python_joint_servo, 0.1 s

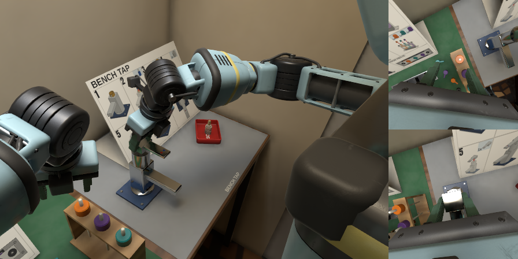R joints 82 15 -80 88 -121 84 58, 519 -12 187, 34 9 -94, 22 -97 -1, 42. L joints 91 48 -84 116 71 -84 -136, 455 202 234, 31 -3 -95, -38 -92 -9, 62. Torso joints 519. Base. Camera 79 288 654, 52 -59 -62, -70 -71 9
right.servo_j([1.436, 0.265, -1.395, 1.541, -2.118, 1.473, 1.018])
right.gripper.move(0.042)
left.servo_j([1.591, 0.843, -1.471, 2.027, 1.241, -1.470, -2.367])
left.gripper.move(0.062)
torso.move(0.519)
base.move(0.000, 0.000, 0.000)

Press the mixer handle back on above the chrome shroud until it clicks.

right.servo_j([1.426, 0.265, -1.402, 1.538, -2.129, 1.462, 1.019])
right.gripper.move(0.032)
